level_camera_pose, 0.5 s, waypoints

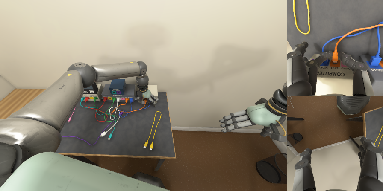R 413 427 194, 0 100 0, -97 0 26, 126, tips 0 -75 145, 23 74 147, 0 74 147, -23 74 147. L 12 647 510, 9 99 6, -99 8 14, 11, tips 0 16 144, 23 -77 145, 0 -13 146, -23 -85 142. Base. Camera 703, 0 75 67, 100 0 0
R603607298500600500403500526126t500500500i500500500m500500500r500500500 L503662377509599506401508514011t500500500i500500500m500500500r500500500 B500500500

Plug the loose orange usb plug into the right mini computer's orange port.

L503662380509599506401508514000t500489496m500516493r500497498
